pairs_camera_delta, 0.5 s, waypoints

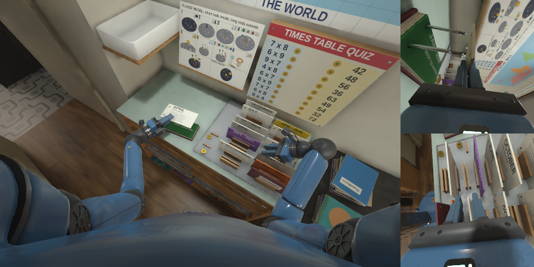R 300 77 753, -54 11 83, 54 -72 45, 24. L -155 -84 867, 76 -55 34, 0 -52 -85, 9. Base. Camera 821, 0 -52 -85

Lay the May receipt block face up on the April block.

R: position x=+1 y=+24 z=+39 | L: position x=+1 y=+10 z=+14 rotation rx=+0.5 ry=+0.4 rz=-0.3 grip=-8 | base forward=+0 left=+0 turn_left=+0.0
